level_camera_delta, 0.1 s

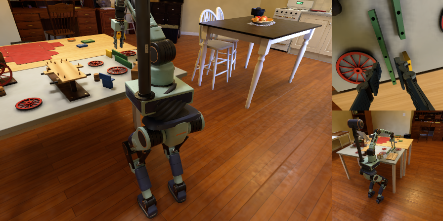R -339 400 1507, -17 97 20, -76 0 -65, 32. Base. Camera 1320, 2 54 84, 100 -3 0

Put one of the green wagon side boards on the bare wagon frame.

R500501499500500500500
